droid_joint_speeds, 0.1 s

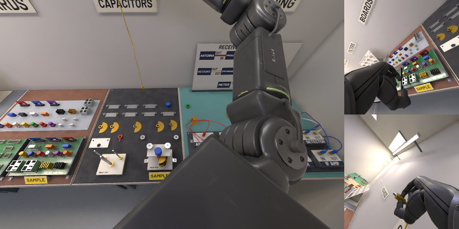R joints 116 58 -90 79 125 -30 -23, 650 -257 1401, 62 44 -65, 53 37 76, 1, tips 15 28 90, 16 47 91, 6 38 53, -9 36 47, -18 35 43. L joints 73 74 -73 123 57 -67 35, 497 290 1054, 5 16 -99, -97 26 -1, 12, tips 14 -22 90, 14 -57 92, 5 -36 62, -8 -34 55, -18 -33 49. Torso joints 781. Base. Head -42 53. Camera 109 -50 1442, 44 -40 -80, -67 -74 0

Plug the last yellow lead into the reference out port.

[0.06, -0.12, -0.11, 0.05, -0.18, 0.13, 0.25, 1.00, 0.000, 0.000, 0.000, 0.000, 0.000, 0.000, 0.000, 0.000, 0.000, 0.000, 0.000, 0.000, 0.000, 0.000, 0.000, 0.00, 0.00, 0.00, 0.00, 0.00, 0.00, 0.00, 0.84, 0.000, 0.000, 0.000, 0.000, 0.000, 0.000, 0.000, 0.000, 0.000, 0.000, 0.000, 0.000, 0.000, 0.000, 0.000, 0.000, 0.000, 0.000, 0.00, 0.00, 0.00]
